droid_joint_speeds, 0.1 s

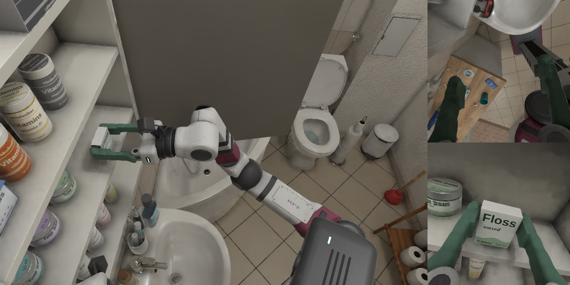R joints 95 6 70 -143 70 4, 554 139 1584, 69 72 -9, 72 -69 0, 48. L joints 16 147 100 -32 97 -170, 271 287 1433, 0 0 -100, 0 -100 0, 100. Torso joints 912. Camera 141 218 2070, 43 -42 -80, -65 -76 5

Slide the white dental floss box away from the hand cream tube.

[-0.01, 0.01, 0.03, 0.01, 0.02, 0.01, 0.57, -0.01, 0.02, 0.00, 0.01, -0.01, -0.01, 0.00, 0.000]
